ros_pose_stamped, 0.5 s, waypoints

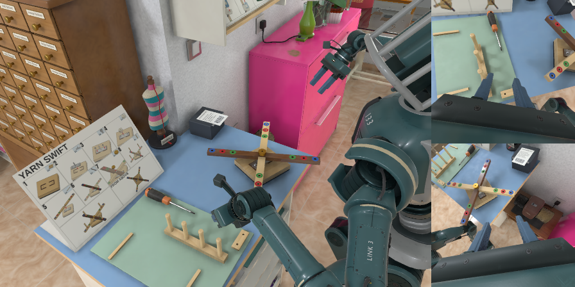R 401 -247 238, 38 52 -77, 81 -59 0, 55. L 350 391 158, 59 -15 -79, -30 -95 -3, 42. Base. Camera -50 834 909, 52 -57 -64, -77 -64 -6
right_pose: {position: {x: 0.4013, y: -0.2467, z: 0.2378}, orientation: {x: -0.838, y: -0.426, z: -0.305, w: 0.155}}
right_gripper: {position: 0.0548}
left_pose: {position: {x: 0.3497, y: 0.3913, z: 0.1579}, orientation: {x: 0.935, y: -0.147, z: 0.321, w: 0.032}}
left_gripper: {position: 0.0422}
base: {forward: 0.0000, left: 0.0000, turn_left: 0.000}

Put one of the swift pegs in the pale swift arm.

right_pose: {position: {x: 0.4013, y: -0.2468, z: 0.2377}, orientation: {x: -0.838, y: -0.425, z: -0.305, w: 0.155}}
left_pose: {position: {x: 0.3141, y: 0.4394, z: 0.1074}, orientation: {x: 0.920, y: -0.094, z: 0.379, w: 0.034}}
base: {forward: -0.0001, left: 0.0000, turn_left: 0.000}
